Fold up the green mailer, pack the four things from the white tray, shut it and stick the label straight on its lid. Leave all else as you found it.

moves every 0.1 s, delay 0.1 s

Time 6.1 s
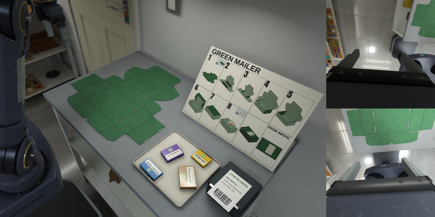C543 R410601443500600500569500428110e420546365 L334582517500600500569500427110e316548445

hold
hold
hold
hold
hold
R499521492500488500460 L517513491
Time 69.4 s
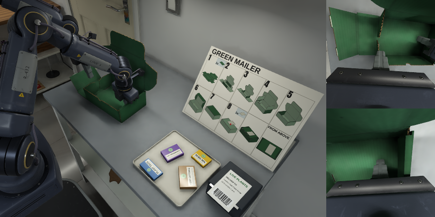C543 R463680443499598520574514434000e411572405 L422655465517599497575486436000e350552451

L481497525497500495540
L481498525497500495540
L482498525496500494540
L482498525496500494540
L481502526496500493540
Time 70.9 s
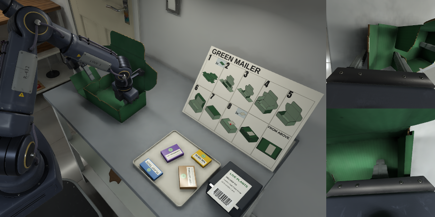C543 R463680443499598519574514434000e411572405 L416673481545585472565448444072e340567474

L512485490502499499500
L511478492505498499500
L513476491506497499500
L517477490508496499500
L520480488508496498500
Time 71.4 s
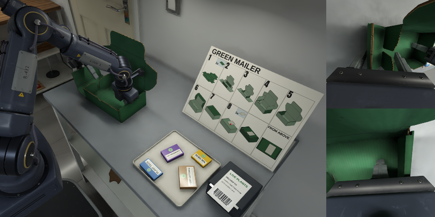C543 R463680443499598519574514434000e411572405 L421665476547586480566451443073e341560466

L523482487507496496500
L523486486506497496500
L523491486505497496500
L520495486504498497500
L513498490
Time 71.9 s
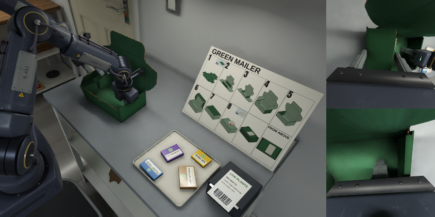C543 R463680443499598519574514434000e411572405 L431657470552585494568454442072e346554456

hold
hold
L501501500500500500500
hold
hold
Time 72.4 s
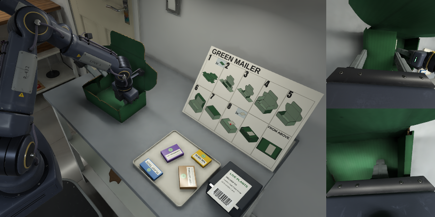C543 R463680443499598519574514434000e411572405 L433656468552585495568455442072e347554456

hold
Le496503507
Le492506512
Le491508514
Le491508514
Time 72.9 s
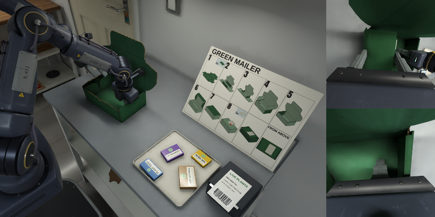C543 R463680443499598520574514434000e411572405 L433656468552585495568455442072e344556459

Le492508514
L501501499500500500488e493508513
L505502495502499501500e503502503
L510502491505499503500e516496490
L513502488507499504500
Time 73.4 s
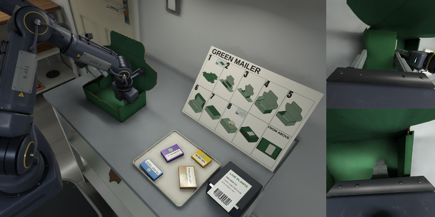C543 R463680443499598519574514434000e411572405 L435656467551586499569458441072e345557461

L513503489507499505500
L513506488508499506500
L515507488509499505500
L513508488510498504500
L511510491510498504500
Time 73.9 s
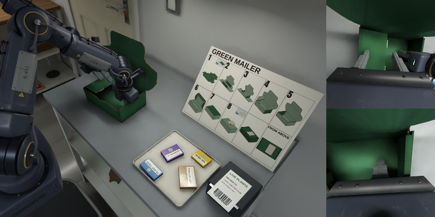C543 R463680443499598519574514434000e411572405 L441659461541589517574478436061e359553447

L507511494510498503500
L504513497511498501500
L500514499511499501500
L498514501511499502500
L497515503510499503500
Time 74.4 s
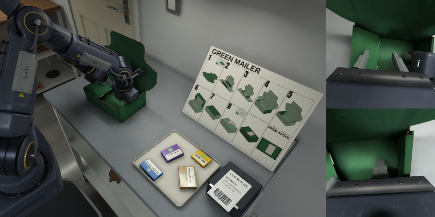C543 R463680443499598520574514434000e411572405 L442665460539586533575491435060e373553427

L497514502509500504500
L498510502506500503500
hold
hold
hold
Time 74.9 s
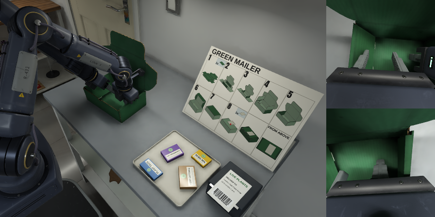C543 R463680443499598520574514434000e411572405 L442668461536584541575500434060e379556417

L499501501e499500504
Le497499511
Le496499518
Le495499522
Le494500524
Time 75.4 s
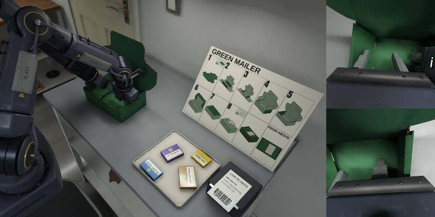C543 R463680443499598520574514434000e411572405 L442668461536584541575500434060e378555423

L499501501500499500460e494501523
R501514498 L497504503503499500460e501503508
R503515497 L494508506505499500460e509504488
R503515496 L492510508507499501500e513506481
L492511508506499502460e513507484
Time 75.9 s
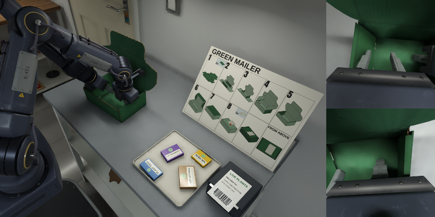C543 R463680443498598520574515434000e411572405 L439671463535580548576506435029e379557424

L492510507506500504464
L491510507506500506500
L490507508506500507500
L490503510505499507500
L490500510504499505500
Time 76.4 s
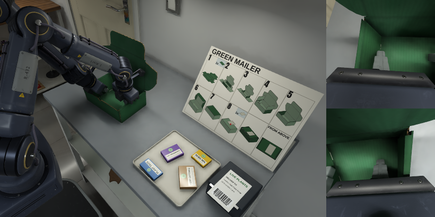C543 R463680443498598520574515434000e411572405 L435675466528578555575518436000e384560421

L491498508
L491499508
L490500509
L489500509
L488500510
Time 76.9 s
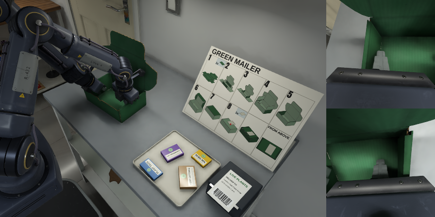C543 R463680443497598521574516434000e412572405 L433674468528578556574519436000e383559421

L488501511
L487501511
L488502511
hold
hold
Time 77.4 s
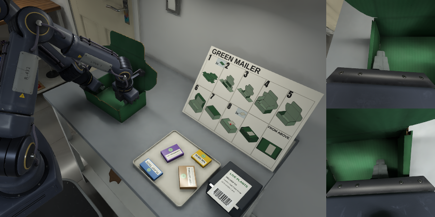C543 R463680443497598521574516435000e412572405 L432673469528578556574519436000e382559421

hold
L495502506501499502500
L499503504
L499506503
L498510504e507506506
L497512504e507507509
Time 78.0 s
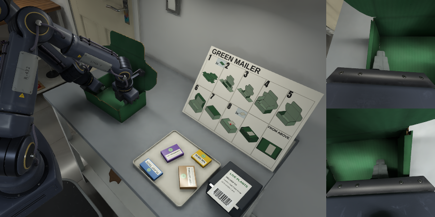C543 R463680443498598521574516434000e412572405 L432674469527578556574520436000e383560422

L497513504e507507510
L498513504e507508509
L498515503e508509509
L499514503e508509509
L500514502e508509508
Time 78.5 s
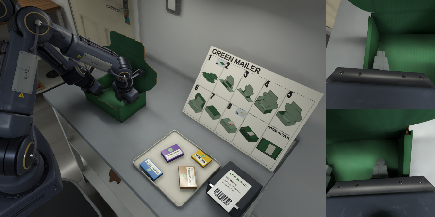C543 R463680443498598521574515435000e412572405 L432677469526579556574521436000e384561427

L501515502
L502515502
hold
hold
hold
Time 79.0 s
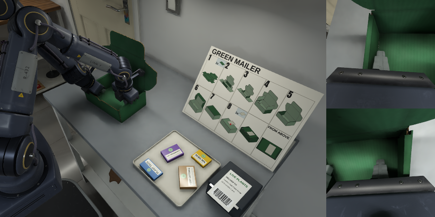C543 R463680443498598521574515435000e412572405 L432678469525580554575519437000e383561429

R497493498493499499540 L504501501502501500500
R493470499488498499540e472498502 L505488500499501501500
R492448500488498498540e469492496 L506474502496501500500
R497444494489498498540e479488492 L502466501490497499500
R511455482492496498540e496488491 L500464500485497501500
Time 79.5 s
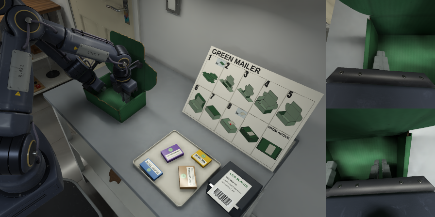C543 R461663442499600504576504435029e402569403 L433670469522586545575514435000e373556437

R525473472495493499537 L499468501484498502500
R536488463498490499500 L496469501483499503500
R538498459499489500500 L489473499484499503500
R537503455500489500500e530493488 L473483499486499505500
R536504453500489500500 L456494499488500507500
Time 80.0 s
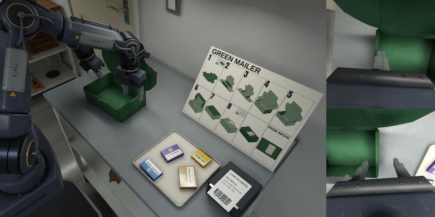C543 R476656426500600500585500447066e413563396 L430656469516596521576502435000e355553451

R532505453500489499500 L448501498490500507500
R531506452500489499500 L446502498490500507500
R530506452500489500500e529497484 L447502499491500508500
R530507451500490500500e529500485 L450502499491500508500
R530507450499490499500 L467501499
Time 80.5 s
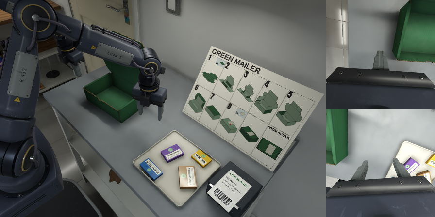C543 R493659400500600500594500465066e428560387 L403656469503600504576500435000e338550452

R529507451500490499500 L488500499498500502500
R530507451500490500500
R529507451500490500500e530506480
R529506450500489500500e529508481
R528506451500489499500 L499500500
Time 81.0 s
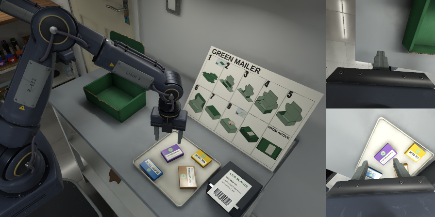C543 R508663374500600500599500484066e444562375 L397656469500600500576500435000e336550452

R529507451500490499500
R527507454500491500500
R516504470500494500500
hold
R499499500
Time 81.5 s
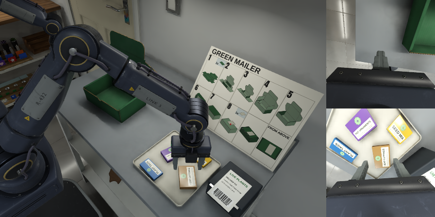C543 R520666353500600500600501499066e455566365 L397656469500600500576500435000e336550452

R499499501
hold
hold
L498500500
R498499500 L497500500
hold
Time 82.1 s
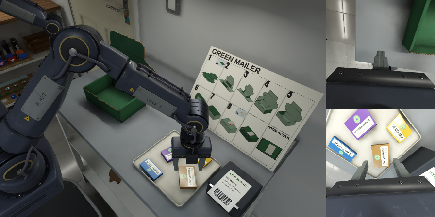C543 R520666353500600500600500499066e455566365 L397656469500600500576500435000e336550452

hold
hold
R500507500500500500503 L499499499500500500540
R500514500 L499499499500500500540
R499517499 L500500500500500500540
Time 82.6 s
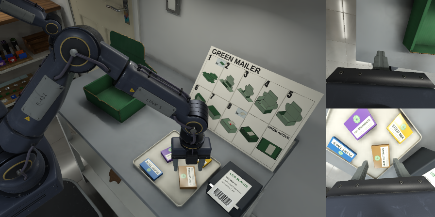C543 R520669353500600500600500499066e456567365 L397656469500600500576500435003e336550452

R499517499e507509506 L499500500500500500540
R499519500 L499500500500500500540
R499520500 L499499500500500500540
R499516500 L499500499500500500540
R499509499 L499499499500500500540
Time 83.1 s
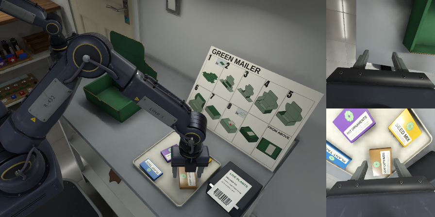C543 R520679353500600500600500499069e460572367 L397656469499600500576501435083e336550452

R499504500 L499499500500500500535
hold
hold
L499500499
R500499500500500500477
hold
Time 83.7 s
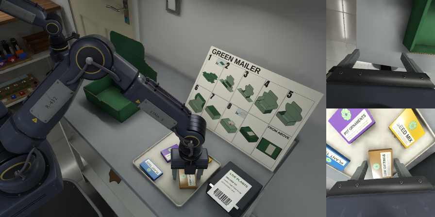C543 R520680353500600500600500499069e460572367 L397656469499600500576501435110e336550452

hold
hold
hold
hold
hold
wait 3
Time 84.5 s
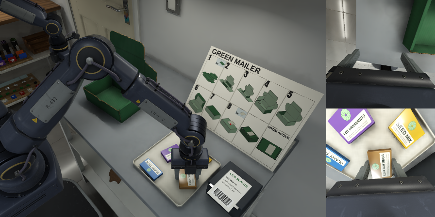C543 R520680353500600500600500499053e460572367 L397656469499600500576501435110e336550452

R499496499
R498480500
R497464503500500499490
R491460514500503499500e477480505
R484466525500507500500
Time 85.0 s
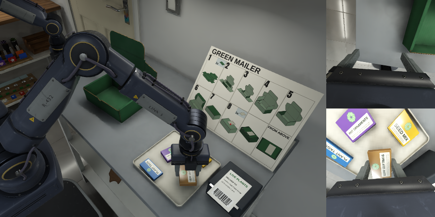C543 R520670354501600500600499498053e454566367 L397656469499600500576501435110e336550452

R477478538500510501500
R473487544500512500500
R471492547499512500500e471494526
R472493546500512500500e472497526
R471493548500513501500e472498525
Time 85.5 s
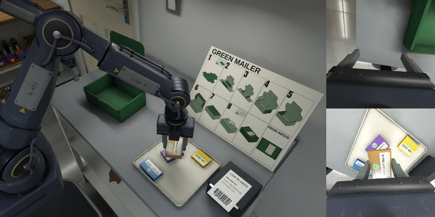C543 R508661376501600499598499479053e439560378 L397656469499600500576501435110e336550452

R471493545500512501500e473499522
R471493546500512500500e472501521
R471493545500512500500e471503521
R469493546501512500500e471504520
R469493546501511500500e472504519
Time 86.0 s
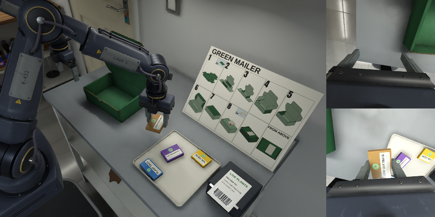C543 R491657403501600499589499455053e424561390 L397656469499600500576501435110e336550452

R469494544500510500500e473506518
R468495543500510500500e473507516
R465496542500509501500e473508514
R463496541501508500500e472508513
R461498539501506500500e472508512
